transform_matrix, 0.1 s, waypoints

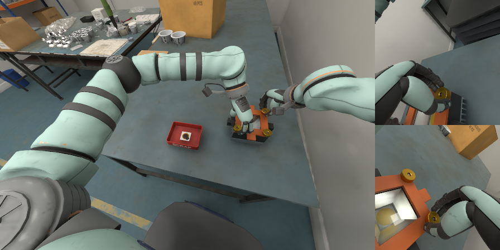R 585 -87 86, 0 0 -100, 89 45 0, 23, tips 14 23 104, 18 58 105, 3 59 105. L 481 -5 86, 0 0 -100, 63 77 0, 24, tips 12 -22 104, 18 -57 105, 3 -58 105. Base. Camera 215 32 465, 49 29 -82, 36 -92 -11
right matrix: -0.454 0.891 0.000 0.585 0.891 0.454 0.003 -0.087 0.003 0.001 -1.000 0.086; gripper: 0.023; thumb: 0.014 0.023 0.104; index: 0.018 0.058 0.105; middle: 0.003 0.059 0.105
left matrix: -0.774 0.633 -0.001 0.481 0.633 0.774 0.000 -0.005 0.000 -0.001 -1.000 0.086; gripper: 0.024; thumb: 0.012 -0.022 0.104; index: 0.018 -0.057 0.105; middle: 0.003 -0.058 0.105
base: 0.000 0.000 0.000

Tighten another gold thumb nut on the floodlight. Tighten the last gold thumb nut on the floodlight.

right matrix: -0.455 0.891 -0.003 0.585 0.891 0.455 -0.001 -0.088 0.000 -0.003 -1.000 0.086; gripper: 0.038; thumb: 0.013 0.013 0.104; index: 0.018 0.065 0.105; middle: 0.003 0.064 0.105
left matrix: -0.776 0.630 0.000 0.482 0.630 0.776 0.001 -0.005 0.001 0.001 -1.000 0.086; gripper: 0.038; thumb: 0.013 -0.013 0.104; index: 0.019 -0.064 0.105; middle: 0.003 -0.065 0.105
base: 0.001 0.001 0.000
